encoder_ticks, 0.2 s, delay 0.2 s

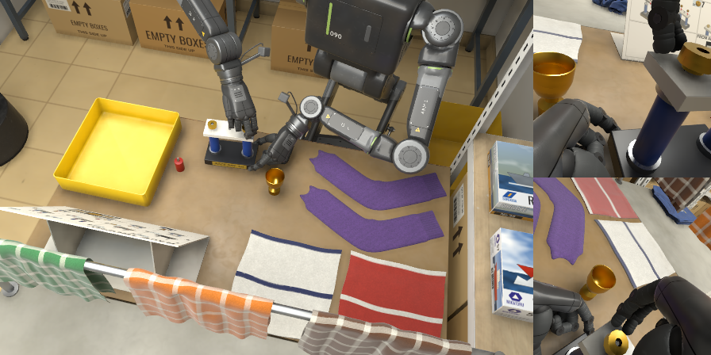R joints 122 54 -126 124 84 -35 21, 412 -139 154, 1 2 -100, 64 77 2, 30, tips 15 24 124, 23 70 126, 6 69 125, -10 41 66, -22 39 60. L joints 49 15 -91 110 -11 -77 141, 405 -122 19, 30 -70 -64, -92 -39 0, 50, tips 15 -2 124, 15 -91 125, 6 -45 63, -10 -43 56, -22 -41 51. Torso joints 292. Base. Camera 1099 304 1173, -47 -26 -84, -50 87 1
3431,2667,615,3459,3007,1655,2289,30,15,24,124,23,70,126,6,69,125,-10,41,66,-22,39,60,2601,2215,1017,3303,1922,1176,3651,50,15,-2,124,15,-91,125,6,-45,63,-10,-43,56,-22,-41,51,292,0,0,2048

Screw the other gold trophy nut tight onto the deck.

3255,2675,814,3313,3384,1509,1624,30,15,24,124,23,70,126,6,70,126,-10,41,65,-22,39,59,2600,2214,1016,3301,1920,1177,3652,35,17,-38,121,18,-54,120,6,-45,63,-10,-43,56,-22,-41,51,292,0,0,2048
